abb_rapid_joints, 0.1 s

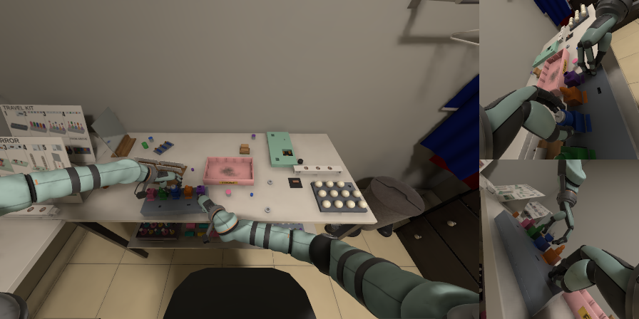R joints 34 6 -71 78 -28 -40 89, 415 164 53, 44 37 -82, 63 52 57, 0, tips 12 40 102, 20 41 105, 6 44 106. L joints 55 71 -82 94 108 -29 -23, 464 283 93, -1 1 -100, -62 78 2, 30, tips 12 -18 105, 20 -60 105, 5 -61 105. Torso joints 343. Base. Head 0 45. Camera 92 2 673, 68 0 -73, 0 -100 0
T_ROB_R: MoveAbsJ [33.9,5.8,-71.1,77.6,-28.5,-40.2,88.8], vmax, fine, tool0;
T_ROB_R: g_MoveTo 0.0;
T_ROB_R: Set_thumb [11.9,39.5,101.8];
T_ROB_R: Set_index [20.1,41.1,105.3];
T_ROB_R: Set_middle [5.6,43.5,105.9];
T_ROB_L: MoveAbsJ [55.2,70.8,-82.0,93.8,107.9,-28.8,-22.8], vmax, fine, tool0;
T_ROB_L: g_MoveTo 29.9;
T_ROB_L: Set_thumb [12.5,-18.0,104.7];
T_ROB_L: Set_index [20.5,-60.2,105.0];
T_ROB_L: Set_middle [5.3,-60.8,105.2];
Set_torso [343.0];
Set_base [0.0,0.0,0.0];
Set_head [0.1,45.0];

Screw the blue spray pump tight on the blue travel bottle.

T_ROB_R: MoveAbsJ [34.0,5.7,-71.1,77.2,-28.4,-40.2,88.8], vmax, fine, tool0;
T_ROB_R: Set_thumb [12.7,40.1,101.5];
T_ROB_R: Set_index [19.1,38.2,103.9];
T_ROB_R: Set_middle [5.0,39.9,104.5];
T_ROB_L: MoveAbsJ [57.8,72.4,-87.1,99.4,77.4,-23.2,16.8], vmax, fine, tool0;
T_ROB_L: g_MoveTo 30.4;
T_ROB_L: Set_thumb [12.6,-18.1,104.7];
T_ROB_L: Set_middle [5.3,-60.9,105.2];
Set_base [0.0,-0.1,0.0];
